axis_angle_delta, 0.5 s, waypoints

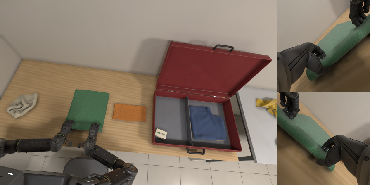R 413 -99 807, 34 3 -94, 94 8 34, 36, tips 12 15 104, 17 64 105, 3 64 105, -10 64 102, -23 65 92. L 417 61 806, 34 -4 -94, -93 9 -34, 36, tips 12 -15 104, 17 -64 105, 3 -64 105, -10 -64 102, -23 -66 92. Base. Camera 180 -328 1965, 45 -7 -89, 7 -99 12

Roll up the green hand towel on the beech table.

right position: 0.1 0.0 -0.5; gripper: 3.5; thumb: 0.0 0.1 0.0; index: 0.0 -0.1 0.0; middle: 0.0 -0.2 0.0; ring: 0.0 -0.1 0.0; little: 0.0 0.0 0.0
left position: 0.1 0.0 -0.6; rotation: -0.16 -0.99 0.02 0.1; gripper: 3.6; thumb: 0.0 -0.1 0.0; index: 0.0 0.1 0.0; middle: 0.0 0.1 0.0; ring: 0.0 0.1 0.0; little: 0.0 0.0 0.0
base: 0.0 0.0 0.0
